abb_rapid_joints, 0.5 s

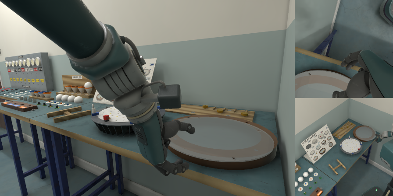R joints 39 65 -76 96 35 -40 -123, 541 -342 62, 92 -3 -39, -39 2 -92, 60, tips 14 9 125, 24 85 126, 6 84 125, -10 40 66, -22 39 59. Torso joints 822. Base. Camera 269 -568 249, 60 78 -21, 79 -62 -5
MoveAbsJ [39.0,64.8,-75.7,96.2,34.8,-39.7,-123.4], vmax, fine, tool0;
g_MoveTo 60.3;
Set_thumb [14.5,9.2,124.7];
Set_index [24.0,84.6,125.8];
Set_middle [5.9,84.5,125.3];
Set_ring [-9.7,40.4,65.9];
Set_little [-21.6,39.3,59.2];
Set_torso [822.2];
Set_base [0.0,0.0,0.0];

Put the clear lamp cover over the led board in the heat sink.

MoveAbsJ [40.9,61.1,-75.8,91.4,36.5,-38.7,-126.1], vmax, fine, tool0;
Set_thumb [14.5,9.3,124.7];
Set_index [24.0,85.2,125.5];
Set_middle [5.8,84.6,125.3];
Set_ring [-9.7,39.7,65.4];
Set_little [-21.4,39.0,59.2];
Set_base [0.1,-0.1,0.0];
